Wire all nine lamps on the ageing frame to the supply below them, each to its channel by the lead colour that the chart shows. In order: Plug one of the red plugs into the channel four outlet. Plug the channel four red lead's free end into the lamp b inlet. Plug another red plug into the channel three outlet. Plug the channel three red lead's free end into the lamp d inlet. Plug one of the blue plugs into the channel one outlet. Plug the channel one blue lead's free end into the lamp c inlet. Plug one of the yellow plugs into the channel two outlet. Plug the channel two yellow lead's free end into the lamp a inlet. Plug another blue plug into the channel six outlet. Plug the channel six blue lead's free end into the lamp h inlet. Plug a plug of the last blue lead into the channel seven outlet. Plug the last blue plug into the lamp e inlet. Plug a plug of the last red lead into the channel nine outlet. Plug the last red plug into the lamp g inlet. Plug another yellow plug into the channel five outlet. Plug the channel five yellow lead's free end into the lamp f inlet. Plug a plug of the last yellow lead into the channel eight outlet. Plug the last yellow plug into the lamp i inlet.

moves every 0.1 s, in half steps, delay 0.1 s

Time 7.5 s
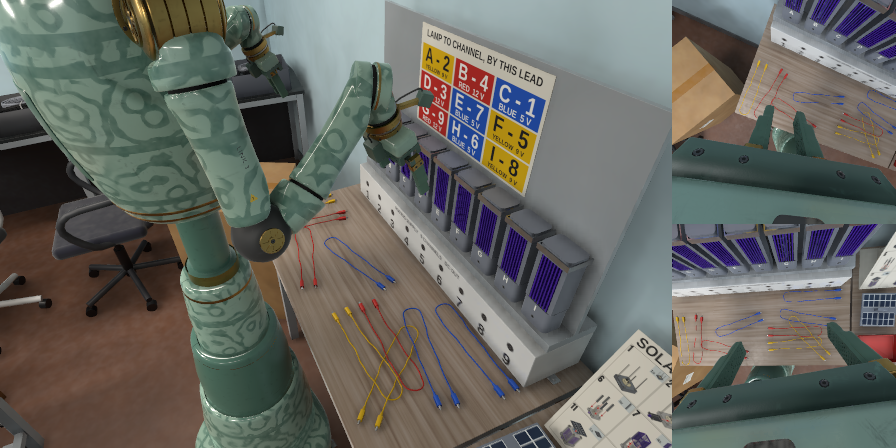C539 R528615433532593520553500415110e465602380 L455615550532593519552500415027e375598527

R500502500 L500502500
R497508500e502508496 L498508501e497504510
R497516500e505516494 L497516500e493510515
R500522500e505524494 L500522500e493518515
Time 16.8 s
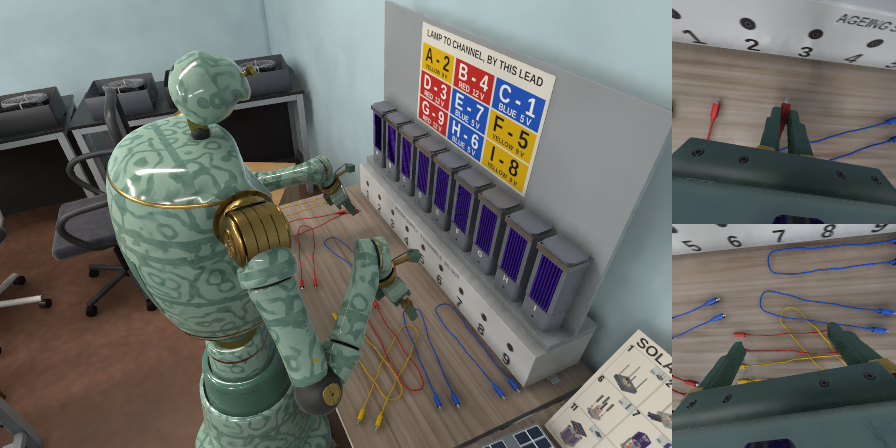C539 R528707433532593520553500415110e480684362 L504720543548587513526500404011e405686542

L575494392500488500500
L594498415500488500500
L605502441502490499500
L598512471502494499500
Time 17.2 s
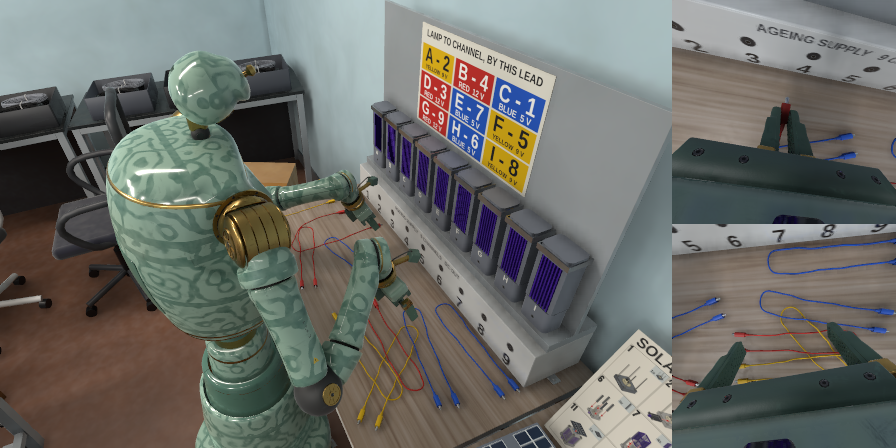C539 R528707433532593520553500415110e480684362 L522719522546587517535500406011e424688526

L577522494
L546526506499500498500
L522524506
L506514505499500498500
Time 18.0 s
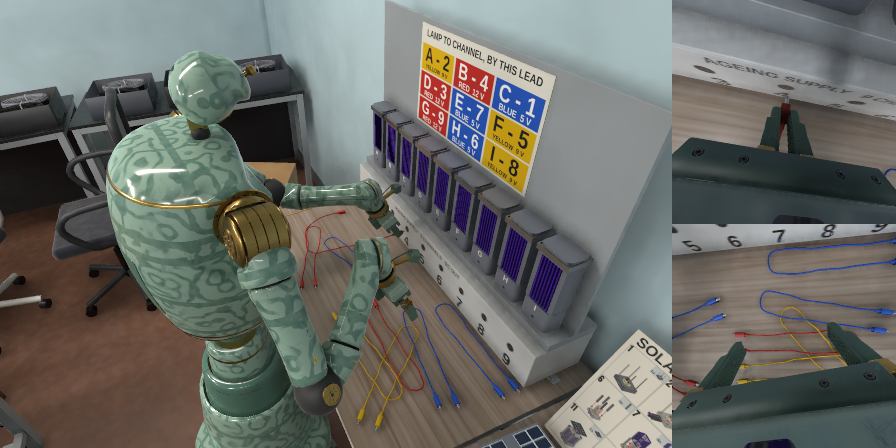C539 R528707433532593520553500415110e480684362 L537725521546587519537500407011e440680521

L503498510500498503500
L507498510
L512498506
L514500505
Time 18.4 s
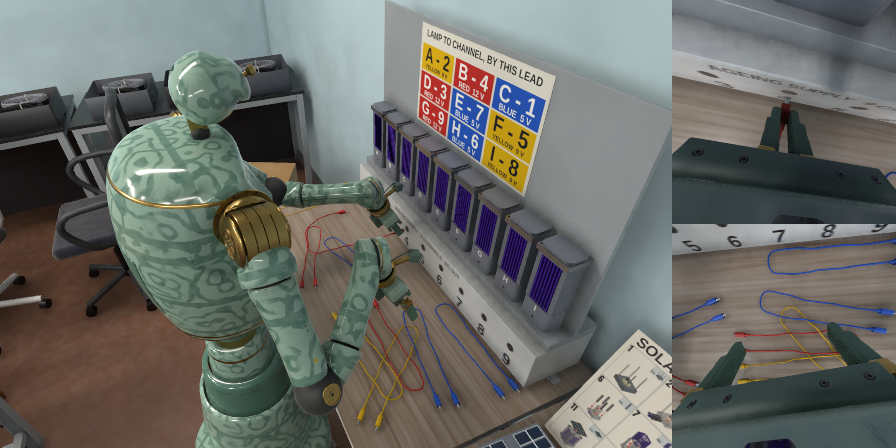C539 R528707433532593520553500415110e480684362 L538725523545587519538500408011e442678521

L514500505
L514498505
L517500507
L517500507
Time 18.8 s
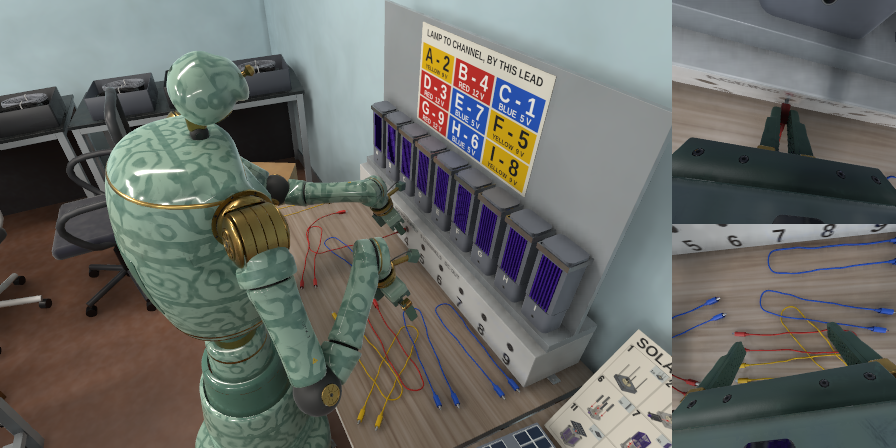C539 R527707433532593520553500415110e480684362 L540725524544588519538500408011e444676520

L519500509
hold
L512500506
hold
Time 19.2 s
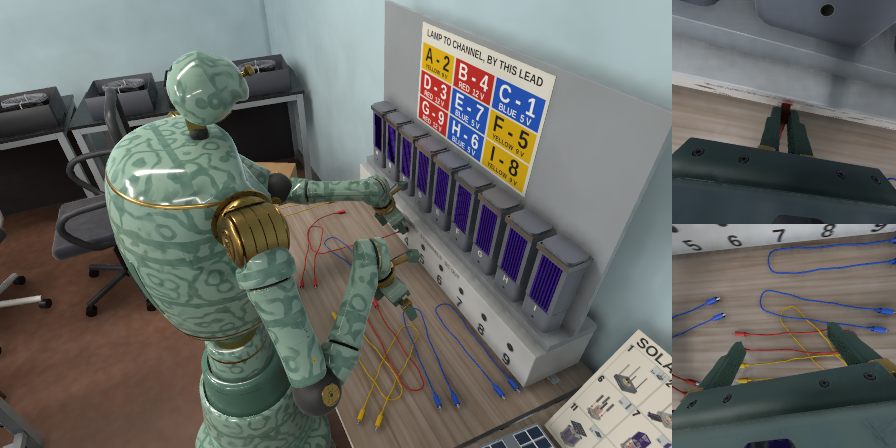C539 R527707433532593520553500415110e480684362 L541725524544588518538500407011e446675520

hold
L502500503
L496500501
L494500499
hold
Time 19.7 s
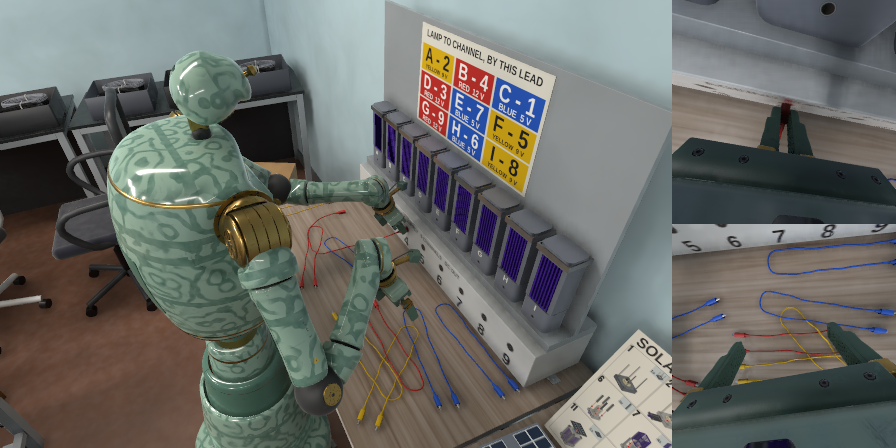C539 R528707433532593520553500415110e480684362 L541725524545587518538500407011e444676521

hold
hold
L500498500500500500500
hold
hold
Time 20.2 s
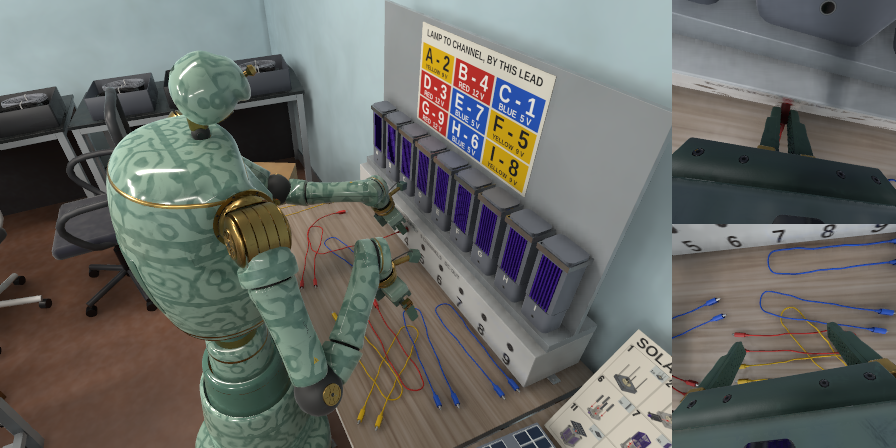C539 R528707433532593520553500415110e480684362 L541725524545587519538500407011e444676521

hold
L497498500500500500517
hold
hold
L500500500
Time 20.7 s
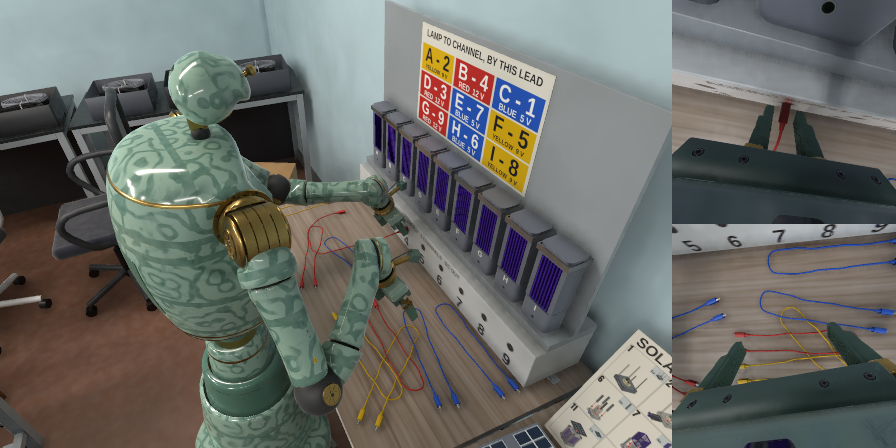C539 R528707433532593520553500415110e480684362 L541725524545587519538500407028e444677521

hold
L492494496
L480488492
L457482492
L437474491
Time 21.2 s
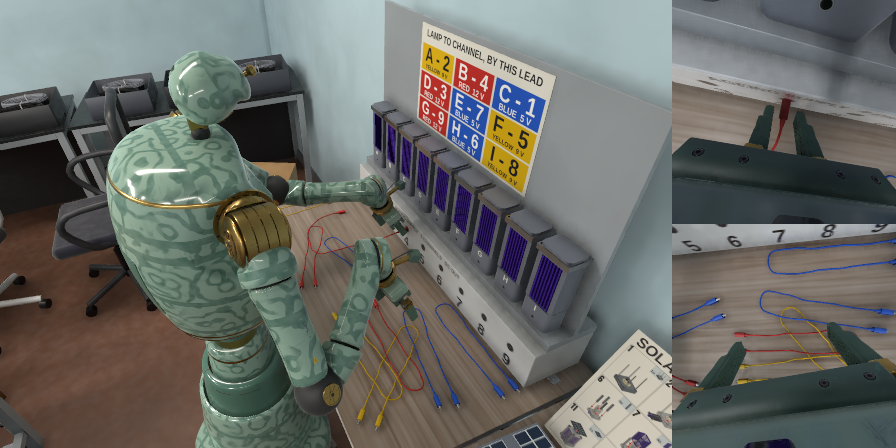C539 R528707433532593520553500415110e480684362 L539724523545587519538500407028e442678521

L413480506498504501500
L396492523498508501500
L394504547500510500500e398532549
L402514569500512500500e398514564
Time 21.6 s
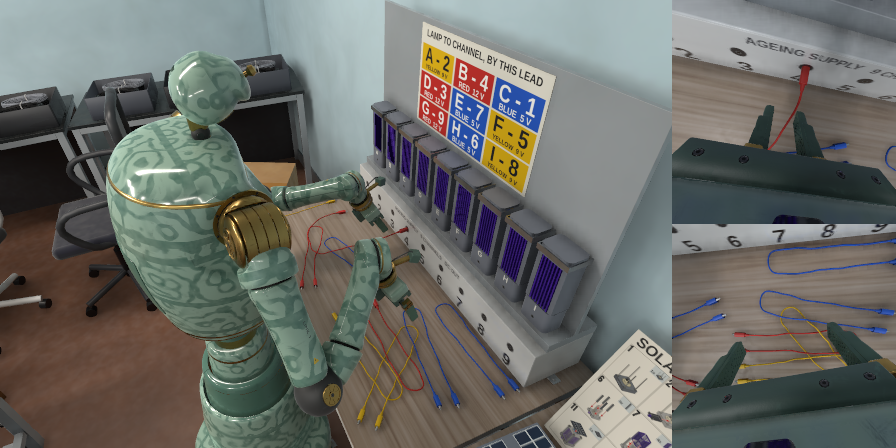C539 R528707433532593520553500415110e480684362 L519720525546587516534499406028e421689527

L420518590500512500500e410496573
L435518608501512502500
L444518617501512502500
L445518619500512500500
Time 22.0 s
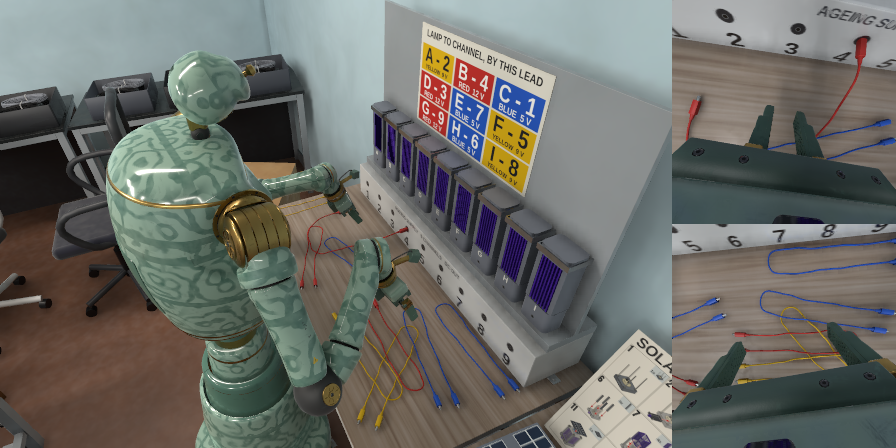C539 R528707433532593520553500415110e480684362 L504723542548587513526500404028e407687539

L443520613499512498500
L440520605500512500500
L454528583500510500500
L474536556502506499500
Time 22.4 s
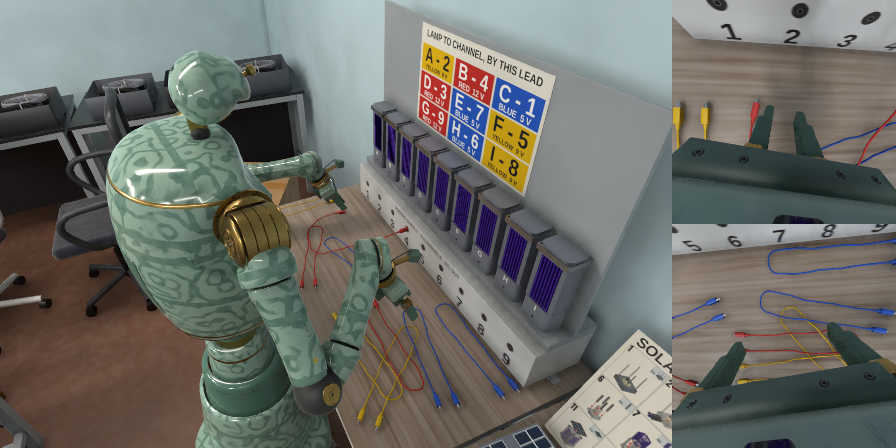C539 R528707433532593520553500415110e480684362 L490727569549587508516500401028e391679553

L492536530
L503530510500500500500
L506518501
hold
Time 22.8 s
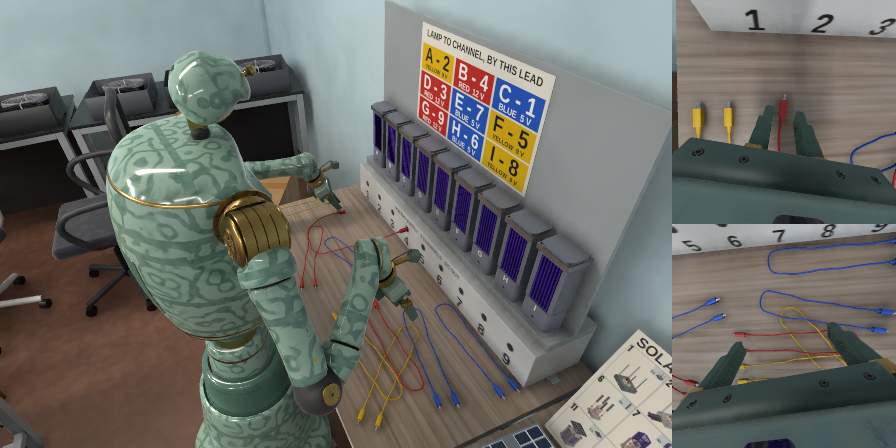C539 R528707433532593520553500415110e480684362 L488734574549587507514500401028e392679552

hold
L499498498
hold
L500504500500500500496
L506516501500496500500
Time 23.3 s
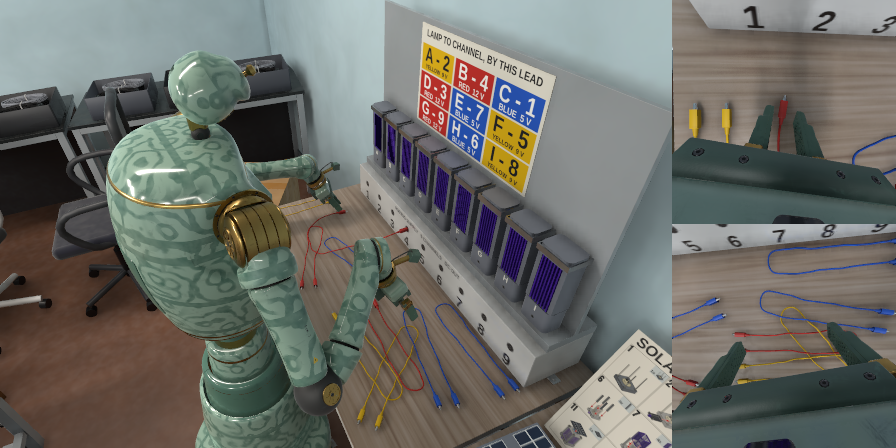C539 R528707433532593520553500415110e480684362 L489735574549587507515500401028e392679552

L508526501500494500500
L507528500
L504524499500498500500
L503516500
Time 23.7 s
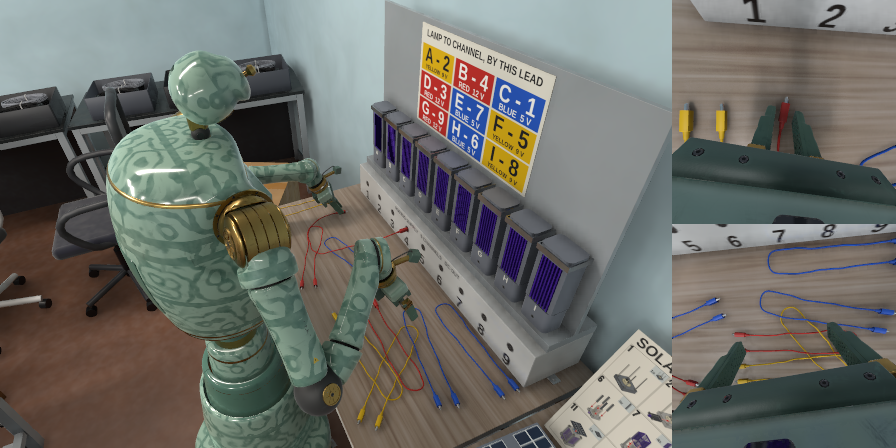C539 R528707433532593520553500415110e480684362 L490740575549587508517500402024e395681550

L501508502
hold
hold
L500506500500500500476
hold
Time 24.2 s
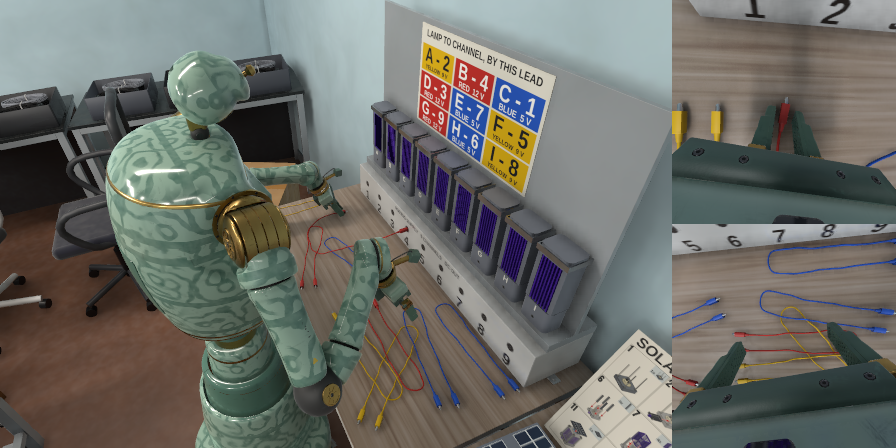C539 R527707433532593520553500415110e480684362 L490741575549587509518500402023e395681550

hold
hold
hold
hold
L502490499
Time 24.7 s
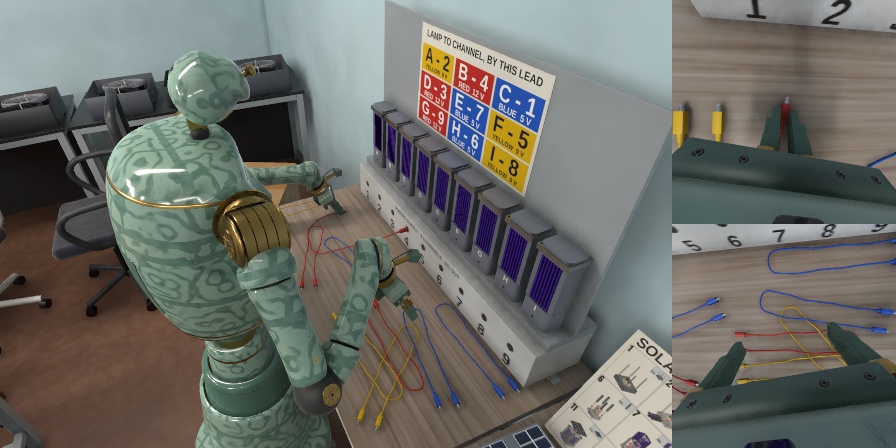C539 R527707433532593520553500415110e480684362 L490741575549587509518500402011e395681550

L503468498
L513430493500496500500
L525404487500492500500
L547390476500488500500
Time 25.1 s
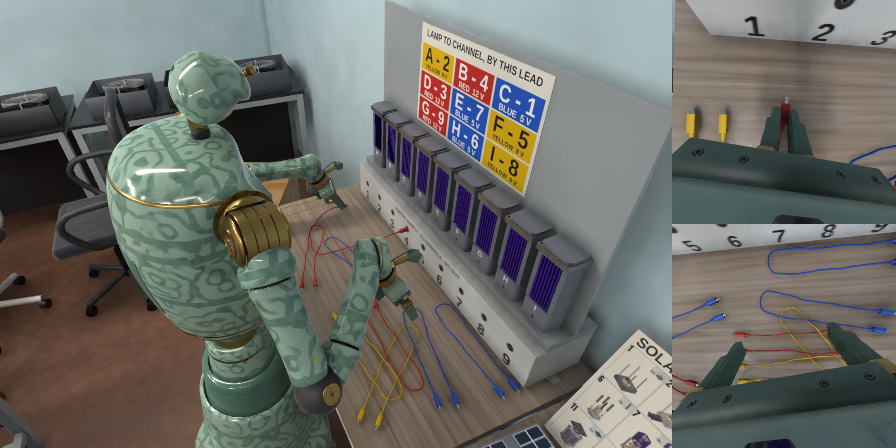C539 R528707433532593520553500415110e480684362 L493729573549586510521500402010e396679552

L568388471500484500500
L587396477500482500500
L598410486500482500500
L599434500500486500500
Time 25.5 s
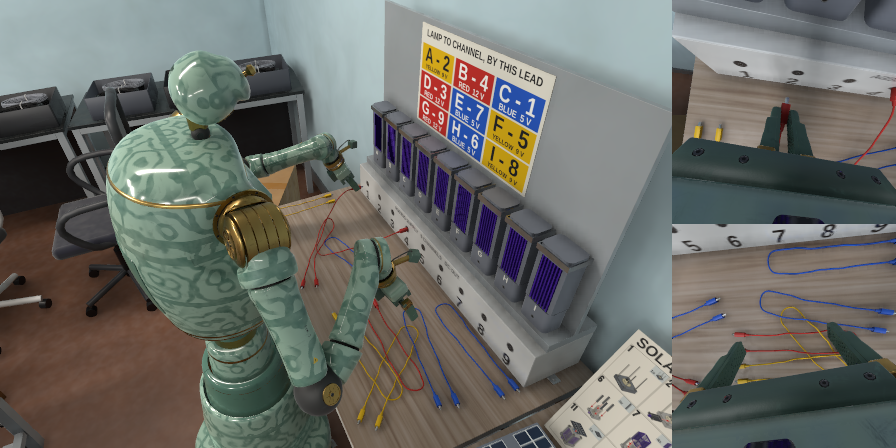C539 R528707433532593520553500415110e480684362 L511707569547587516533500406010e415676552

L593456512500490500500
L568478515500494500500
L541490512
L517498507
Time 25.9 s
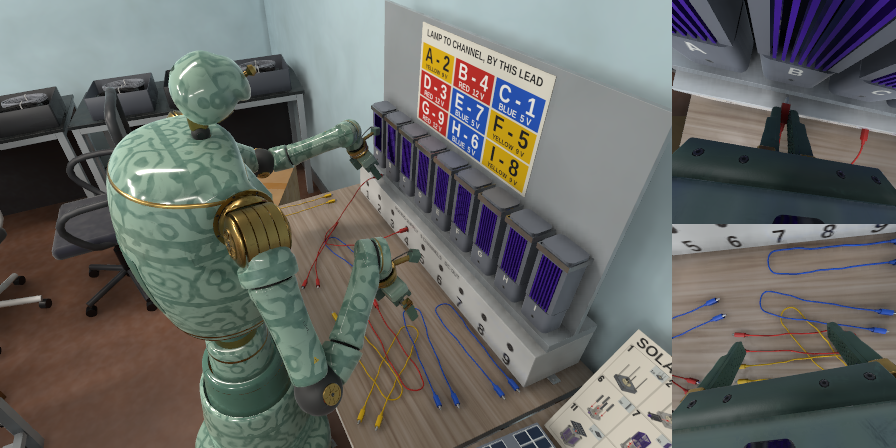C539 R528707433532593520553500415110e480684362 L525701571546587518538500407010e430670550

hold
hold
hold
L504496502502500499500
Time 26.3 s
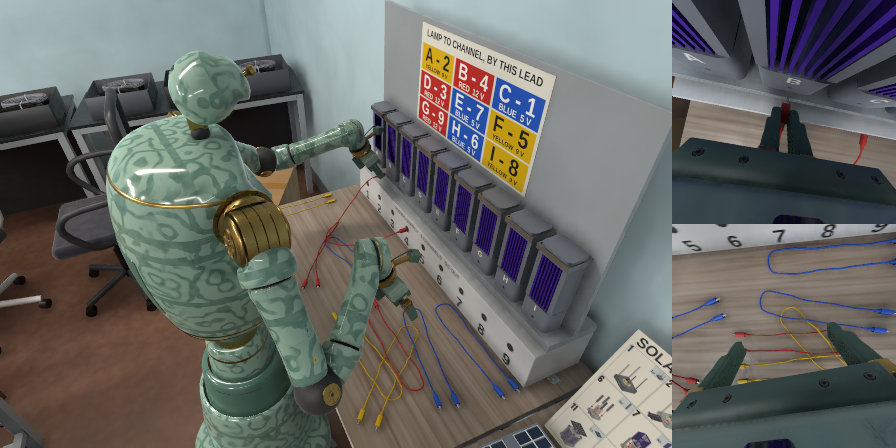C539 R528707433532593520553500415110e480684362 L527701572546587519538500407010e432669549

L508494504
L511494505500500497500
L511498505
L512500506
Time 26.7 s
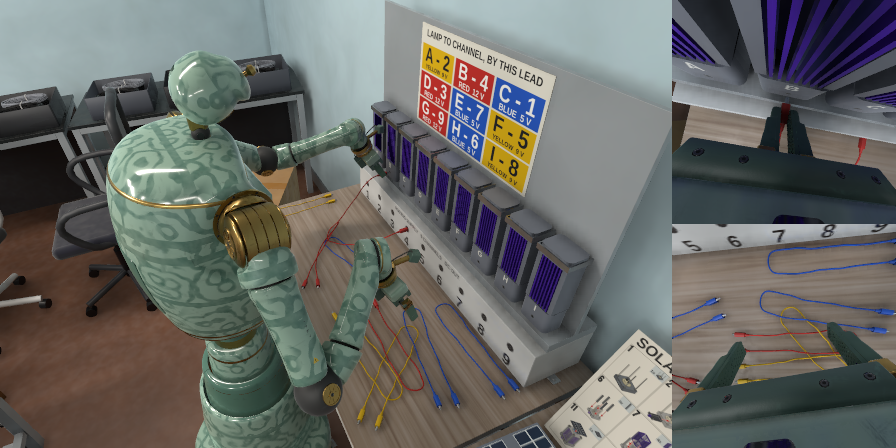C539 R528707433532593520553500415110e480684362 L529701573548586519538500407010e433668549

L512500506
L514500505
L515500507
L517500507
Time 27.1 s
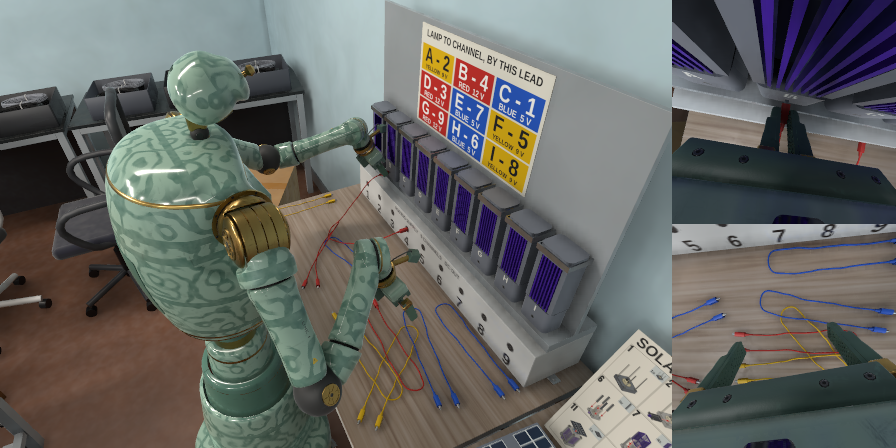C539 R527707433532593520553500415110e480684362 L530700574547586519538500407010e436666549

L519500509
L515500507
L512500506
hold
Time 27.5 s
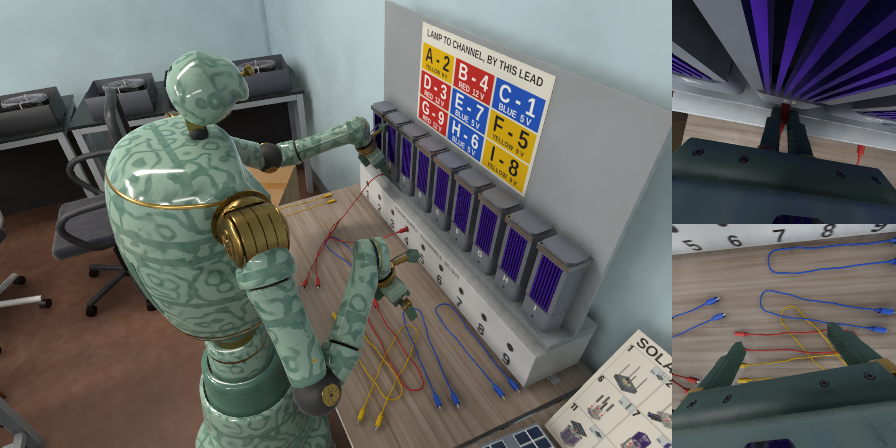C539 R527707433532593520553500415110e480684362 L531700574546587518538500407010e437665548

hold
L504500502
L497500500
L496500498
L496500498
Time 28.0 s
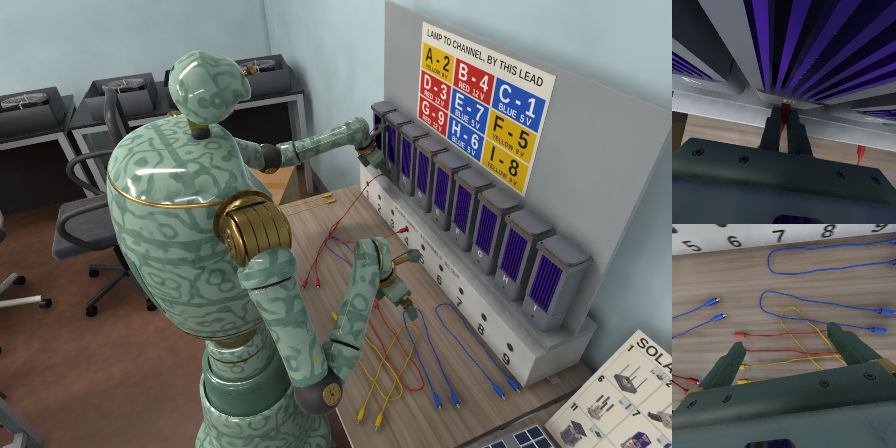C539 R528707433532593520553500415110e480684362 L531701574547586519538500407010e436666549

hold
hold
L499498498500500500500
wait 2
L497498500
L499498498
hold
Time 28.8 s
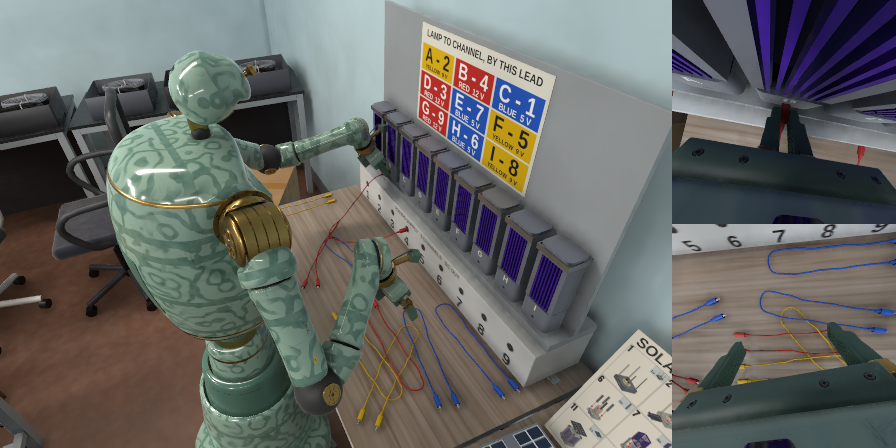C539 R528707433532593520553500415110e480684362 L531701574548586519538500408010e436666549

hold
hold
L497498500500500500517
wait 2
L500500500
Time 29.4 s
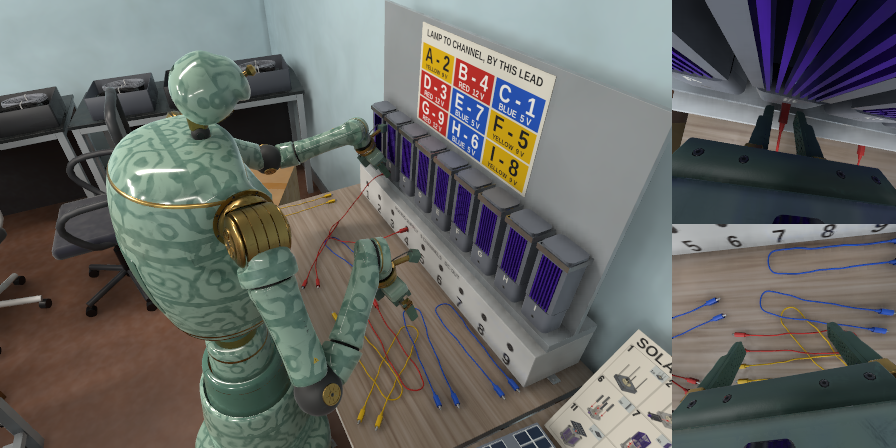C539 R528707433532593520553500415110e480684362 L531700574548586519538500408027e436666549

L499498498
L489492495
L476486490
L455480478500506500500
L438478466500514500500
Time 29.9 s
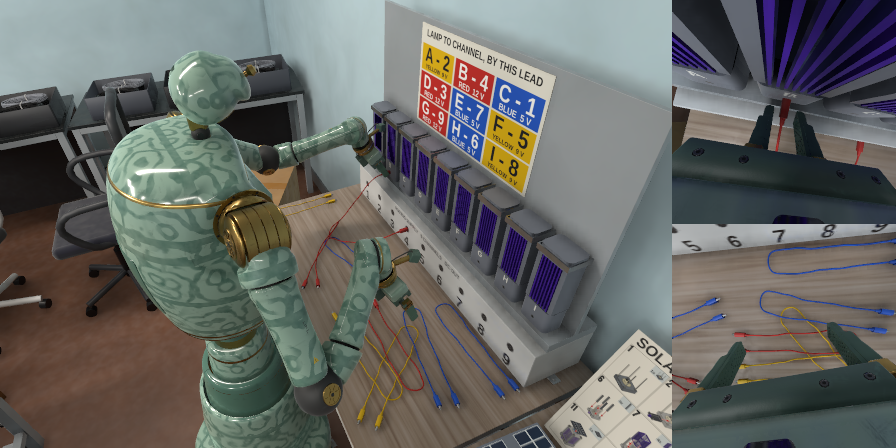C539 R528707433532593520553500415110e480684362 L528698572548586519537500407027e431669550

L428492448500530500500
L424508432498548501500
L423522420500562503500
L425530413500568503500
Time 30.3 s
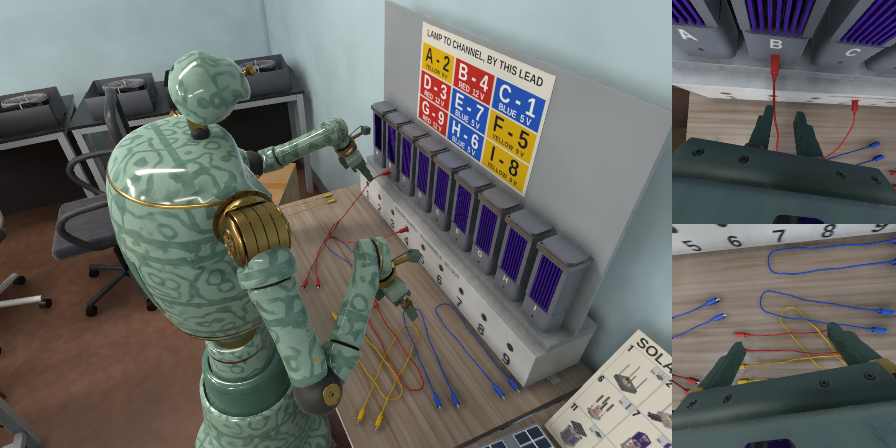C539 R528707433532593520553500415110e480684362 L514697562551586509517500402027e418674552

L429536408498570501500
L434538405498572501500
L437540402498572501500
L440540403498572501500e469514488
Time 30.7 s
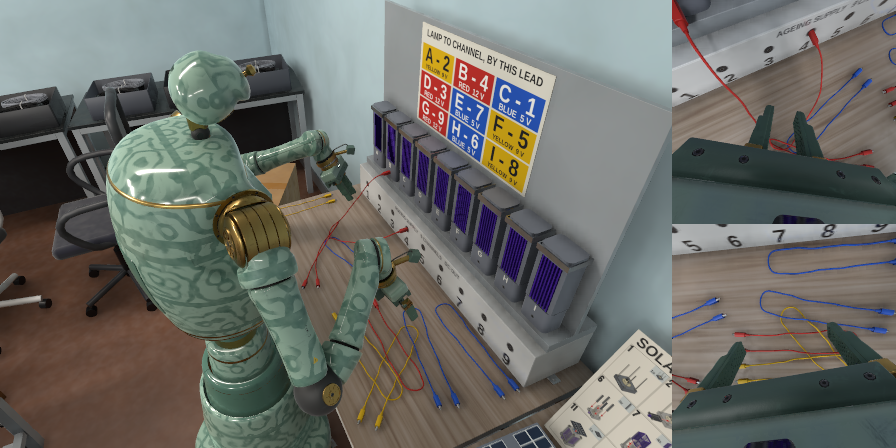C539 R528707433532593520553500415110e480684362 L498706540547586481461501408027e402677554

L437538402500572500500
L434534402500572500500
L432530403498572501500
L432530406498572501500e498512487
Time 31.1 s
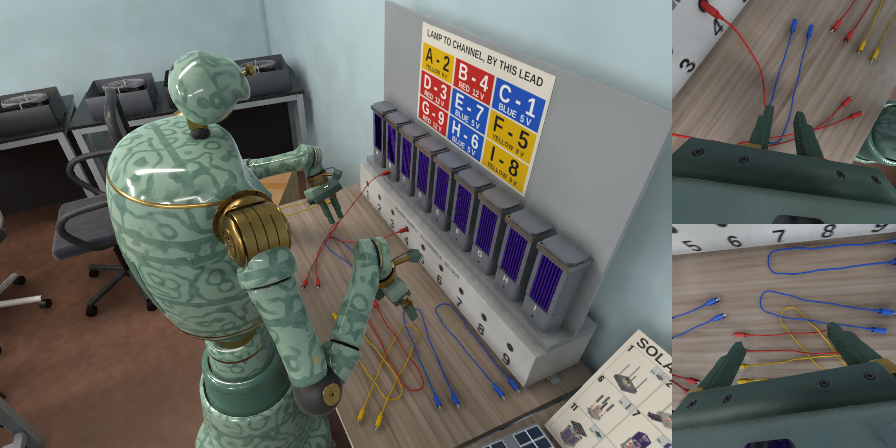C539 R528707433532593520553500415110e480684362 L484713519530587460420501440027e398680552

L430534407500572500500e503516480
L433540408500572500500e510518476
L436544411500570500500e514520472
L440548417501562502500e515522467
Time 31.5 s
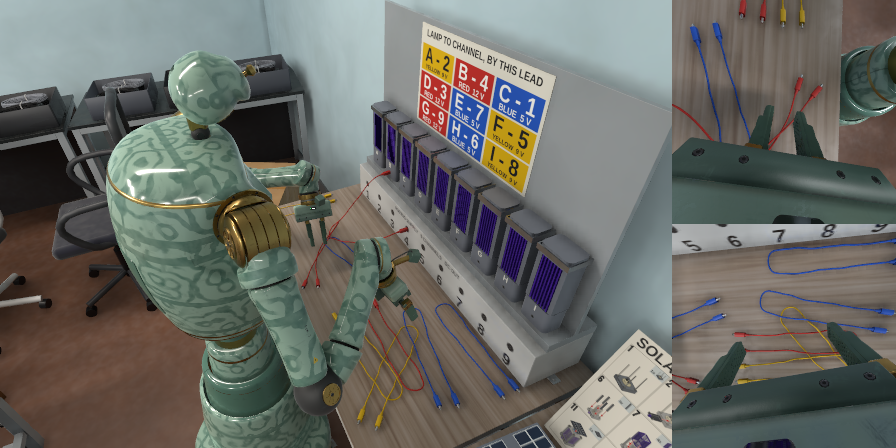C539 R528707433532593520553500415110e480684362 L470721500506586450401501489027e399684546

L454552432501548502500
L468550449500532500500
L482540468
L492528486500504500500
